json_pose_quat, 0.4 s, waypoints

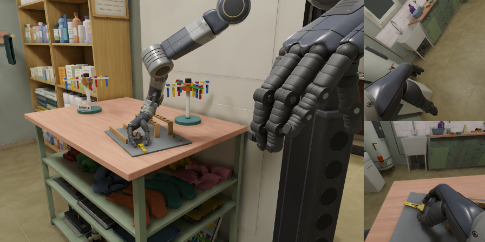R 375 -384 822, -9 61 -79, 99 16 0, 18, tips 15 24 125, 15 70 126, 7 44 74, -10 40 66, -21 39 60. L 284 405 1129, 0 0 -100, -100 0 0, 96, tips 15 12 123, 21 -106 124, 4 -106 125, -13 -107 122, -28 -104 102. Base. Camera 486 626 1215, -26 -92 -28, -96 27 0
{"right": {"position": [0.375, -0.384, 0.822], "rotation": [0.248, -0.613, -0.719, -0.214], "gripper": 0.018, "thumb": [0.015, 0.024, 0.125], "index": [0.015, 0.070, 0.126], "middle": [0.007, 0.044, 0.074], "ring": [-0.010, 0.040, 0.066], "little": [-0.021, 0.039, 0.060]}, "left": {"position": [0.284, 0.405, 1.129], "rotation": [0.002, 0.707, -0.707, 0.000], "gripper": 0.096, "thumb": [0.015, 0.012, 0.123], "index": [0.021, -0.106, 0.124], "middle": [0.004, -0.106, 0.125], "ring": [-0.013, -0.107, 0.122], "little": [-0.028, -0.104, 0.102]}, "base": [0.000, 0.000, 0.000]}

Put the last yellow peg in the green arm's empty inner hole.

{"right": {"position": [0.376, -0.384, 0.822], "gripper": 0.007, "thumb": [0.015, 0.031, 0.125], "index": [0.015, 0.061, 0.126], "middle": [0.006, 0.043, 0.074]}}
